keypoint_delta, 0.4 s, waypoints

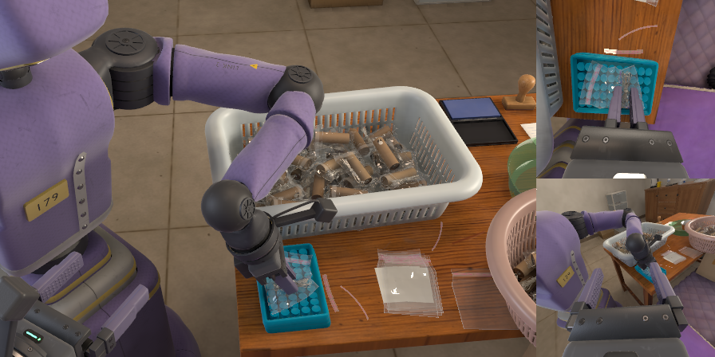R -156 441 318, 46 7 88, 88 5 -47, 68. L 28 656 478, 43 90 4, 10 0 -100, 11. Camera 707, 0 69 72, 100 0 0

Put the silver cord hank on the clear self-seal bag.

R501499500 L501508500498499511500499489
